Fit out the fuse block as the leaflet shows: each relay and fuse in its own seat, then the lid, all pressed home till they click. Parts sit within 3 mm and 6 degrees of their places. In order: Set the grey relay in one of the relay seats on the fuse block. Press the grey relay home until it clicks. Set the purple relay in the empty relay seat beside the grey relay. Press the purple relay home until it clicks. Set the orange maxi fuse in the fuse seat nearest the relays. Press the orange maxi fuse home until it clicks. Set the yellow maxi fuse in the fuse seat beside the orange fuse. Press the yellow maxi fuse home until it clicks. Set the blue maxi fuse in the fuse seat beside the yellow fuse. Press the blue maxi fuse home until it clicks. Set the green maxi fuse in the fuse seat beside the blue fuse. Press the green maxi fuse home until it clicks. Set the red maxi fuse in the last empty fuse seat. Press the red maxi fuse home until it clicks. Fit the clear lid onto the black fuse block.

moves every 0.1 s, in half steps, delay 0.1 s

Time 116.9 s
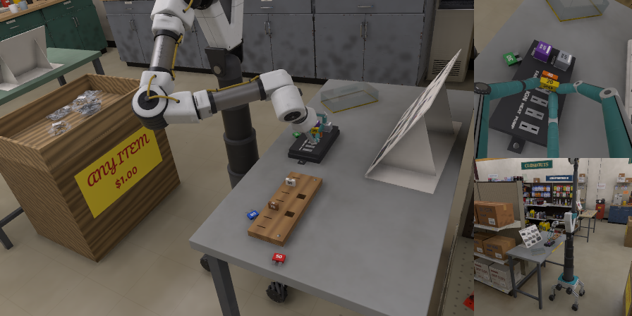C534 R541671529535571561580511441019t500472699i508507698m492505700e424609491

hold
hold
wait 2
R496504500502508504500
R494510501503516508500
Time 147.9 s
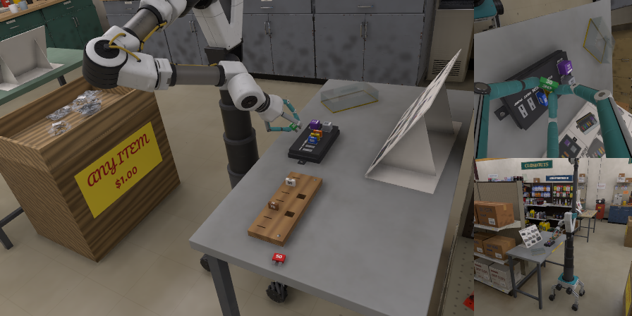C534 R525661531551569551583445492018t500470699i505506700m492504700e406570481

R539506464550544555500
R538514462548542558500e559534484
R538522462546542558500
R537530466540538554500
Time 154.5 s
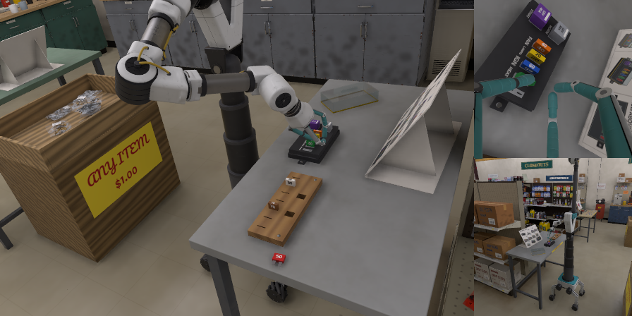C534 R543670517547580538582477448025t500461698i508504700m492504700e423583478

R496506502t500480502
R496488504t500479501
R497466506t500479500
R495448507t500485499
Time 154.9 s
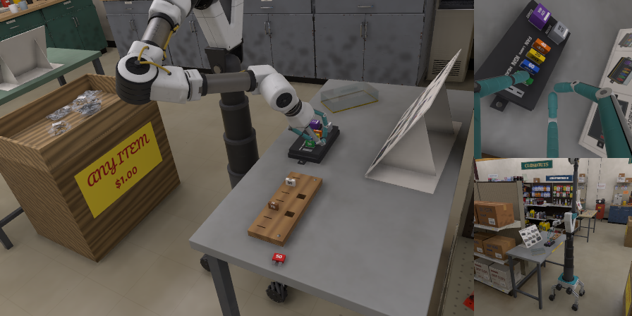C534 R543669517546580539582478447031t500451701i508504700m492504700e423583478

R499450506t500505499
R498466504t500515500
Rt500516500
R500492502t500510500
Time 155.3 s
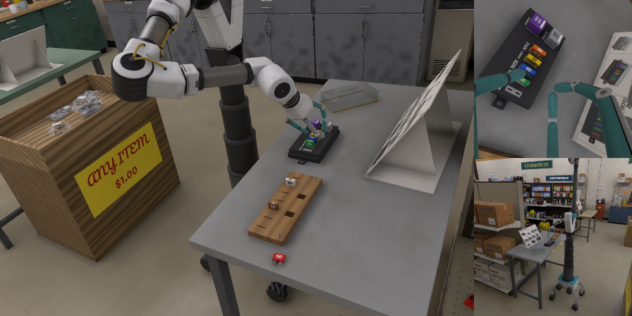C534 R542663517546580538582477448036t500445700i508504700m492504700e421580477

hold
Rt500502500
R498496502500500498500
R491486489493502495500
R483478470487506489500
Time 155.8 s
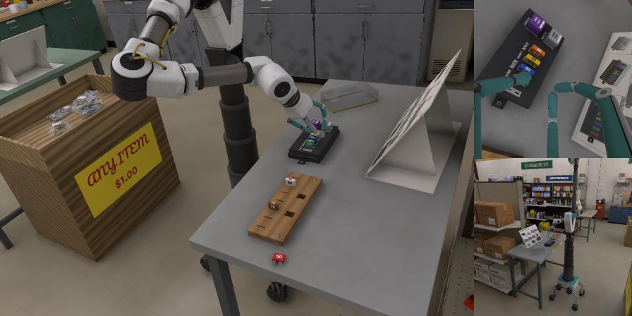C534 R542662517547580538582477448029t500455700i508504700m492504700e421580477

R468478437472512483500
R453486408460516478500
R443494391449520477500
R440500383442520480500
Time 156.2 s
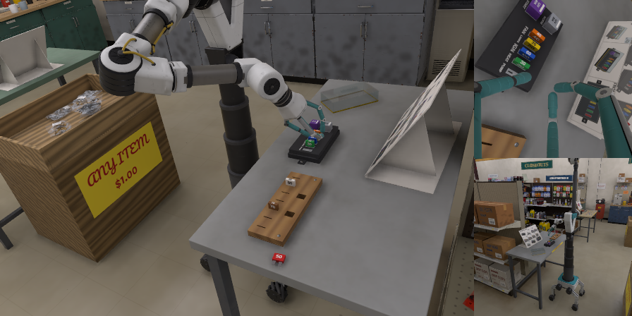C534 R539660508554580526577465447029t500455700i508504700m492504700e413574479

R440506381436522486500
R441510377433522495500
R443514373430524505500
R447518369429524515500
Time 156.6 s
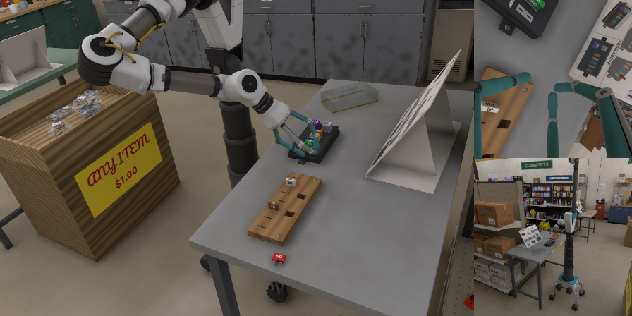C534 R530661487561579494568444453029t500455700i508504700m492504700e403568482

R450520366432526527500e520530496
R452522362437528536500
R452522360442528548500
R452526360449530557500
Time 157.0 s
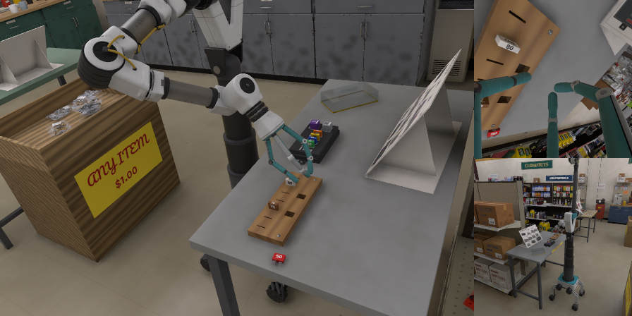C534 R521665463549577459570437466029t500455700i508504700m492504700e404571482

R452530360460530564500
R454532358471532569500
R456534360481530572500
R458534365491530573500
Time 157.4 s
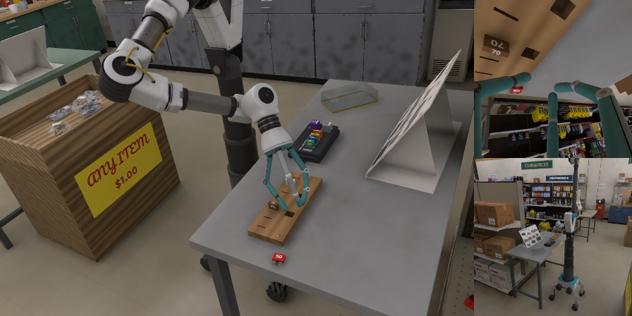C534 R512669439518574436582453468029t500455700i508504700m492504700e415582480

R464534383500526564500e614550491
R470530404505522554500
R479526430508516539500
R485522453507512527500
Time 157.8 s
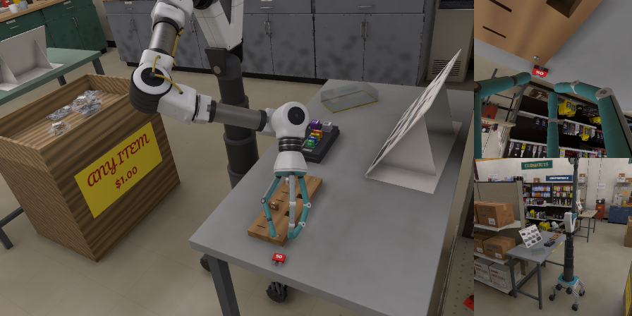C534 R503675419483572433588482457029t500455700i508504700m492504700e431591479

R491514475
hold
hold
hold
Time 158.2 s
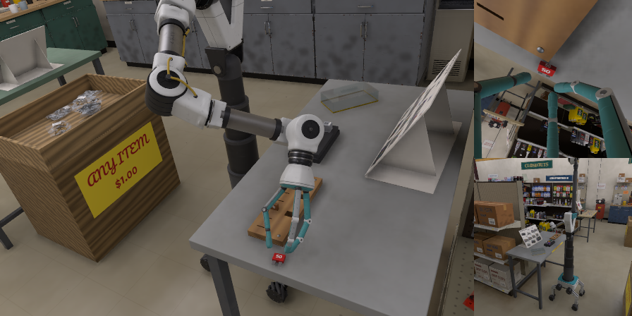C534 R501678413471572437588494452029t500455700i508504700m492504700e439593479

hold
R498512500
R496526498498500502500
R494534499
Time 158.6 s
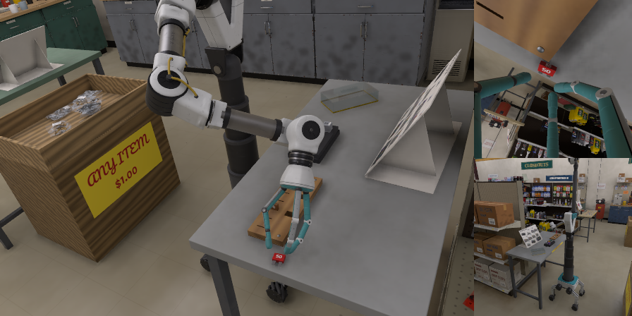C534 R501679413470572437588494452029t500455700i508504700m492504700e439594479

R496534500
R496526502
R496518504
hold
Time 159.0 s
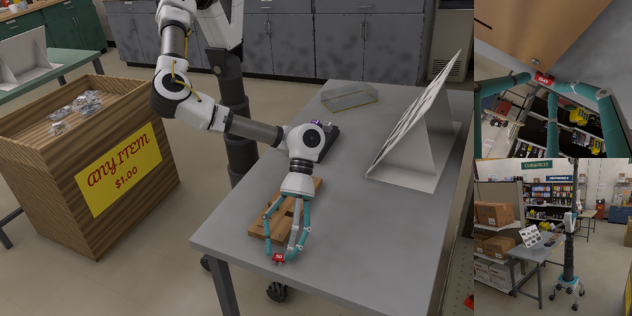C534 R500684412470571436588494452029t500455700i508504700m492504700e441596480

R498504504
Ri502500501
Ri504500502
Ri507500502
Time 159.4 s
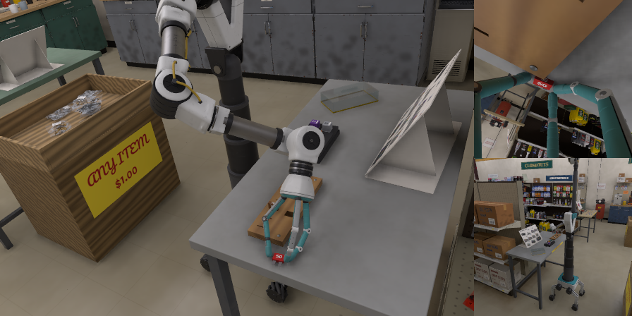C534 R500685412470571436588494452027t500455700i505504699m492504700e441597480

Ri509500503
Rt500514500i505499502
Ri500496499
R498500502i497493498
Rt500506499i496491496
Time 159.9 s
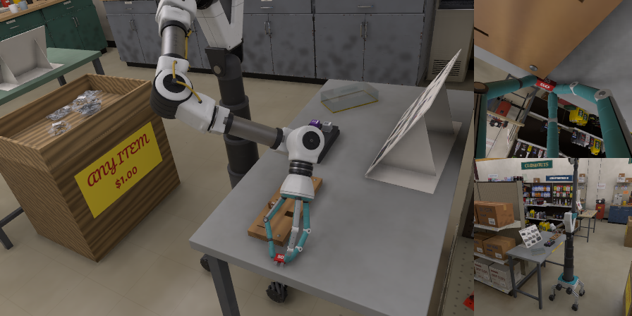C534 R500685412470571436588494452020t500466700i505504699m492504700e441597480

Rt500508498i495489495
Rt500511498i494488495
Rt500513497i493487495
Rt500516497i493486496
